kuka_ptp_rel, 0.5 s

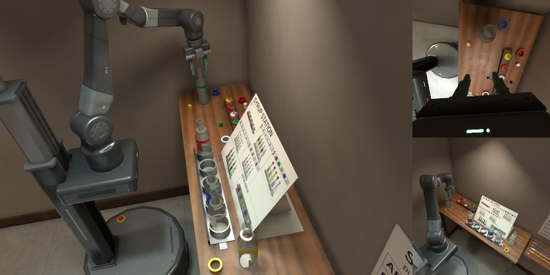R joints -38 32 76 0 71 -64, 503 269 237, 0 0 -100, 98 21 0, 51. Torso joints 501. Base. Camera 425 -963 892, 4 76 -65, 98 -15 -11

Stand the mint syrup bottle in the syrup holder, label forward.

PTP_REL {A1 -6.63, A2 8.12, A3 -11.36, A4 0.19, A5 3.36, A6 4.69}
